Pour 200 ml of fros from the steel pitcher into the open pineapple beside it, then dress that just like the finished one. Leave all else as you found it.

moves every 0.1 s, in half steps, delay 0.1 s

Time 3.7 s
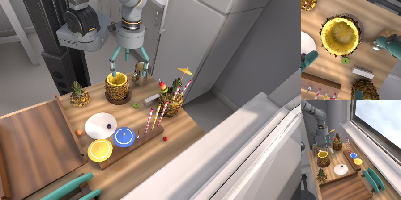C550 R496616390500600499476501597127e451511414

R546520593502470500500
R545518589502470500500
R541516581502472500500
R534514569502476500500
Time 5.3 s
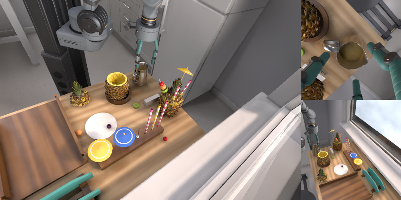C550 R510625417500600500447500585088e466512421

R500532500
R500528500500502498500
R500522500
R500514500
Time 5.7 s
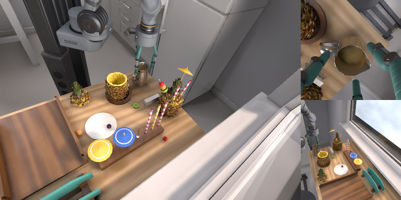C550 R510631417500600500448500586088e471513421

R500510500
hold
R500502500
R500500500500500500462
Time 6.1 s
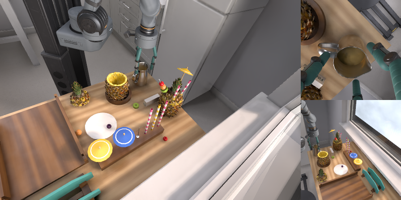C550 R510632417500600500448500586088e472513420

hold
R500500500
hold
hold
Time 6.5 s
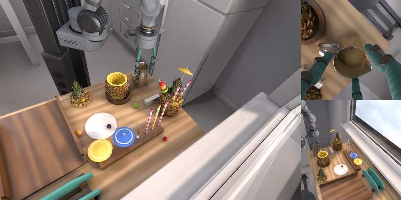C550 R510632417500600500448500586071e472513420

hold
hold
hold
hold
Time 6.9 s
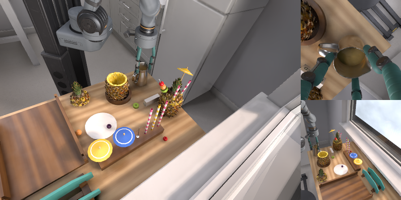C550 R510632417500600500448500586070e472513420

R502496500
R502488500
R500476500
R498468500
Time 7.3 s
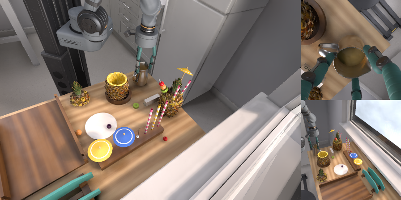C550 R510630417500600500448500586070e470513421

R500468500
R502476500
hold
hold
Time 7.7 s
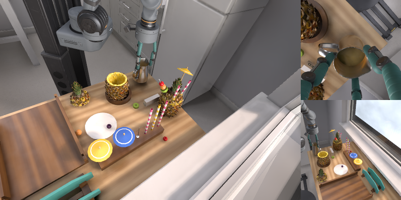C550 R510625417500600500448500586070e466512421

hold
R498490500
R498482500498502502500
R498468498497504506500
R498456498495504506500
